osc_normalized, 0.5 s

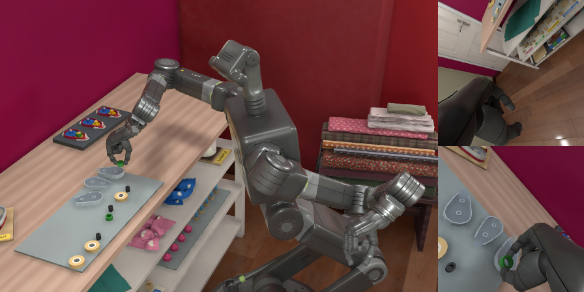R 478 -178 896, -1 0 -100, 96 -27 -1, 9, tips 15 29 124, 16 62 125, 7 44 66, -10 41 59, -21 40 54. L -121 464 921, 11 39 -91, -97 26 0, 12, tips 15 -27 124, 16 -65 126, 7 -44 74, -10 -40 66, -21 -39 59. Base. Camera 401 1533 1941, -13 -85 -51, -99 16 -1

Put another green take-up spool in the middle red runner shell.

[0.166, -0.690, -0.002, -0.001, -0.004, -0.051, 1.00, 0.000, 0.000, 0.000, 0.000, 0.000, 0.000, 0.000, 0.000, 0.000, 0.000, 0.000, 0.000, 0.000, 0.000, 0.000, 0.000, -0.002, 0.001, 0.000, 0.000, 0.000, 0.75, 0.000, 0.000, 0.000, 0.000, 0.000, 0.000, 0.000, 0.000, 0.000, 0.000, 0.000, 0.000, 0.000, 0.000, 0.000, 0.000, 0.000, 0.000]
